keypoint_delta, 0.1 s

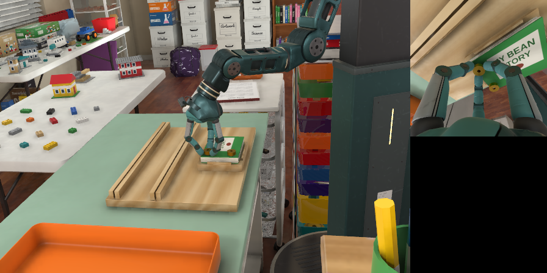R -33 497 1084, 0 100 0, 97 0 24, 22, tips 0 -19 153, 17 10 153, -17 10 153. Base. Camera 1340, -3 39 92, 100 8 0

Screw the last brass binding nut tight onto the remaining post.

R500501500516500507484500493t500509496i491495495m509495495 B500500500
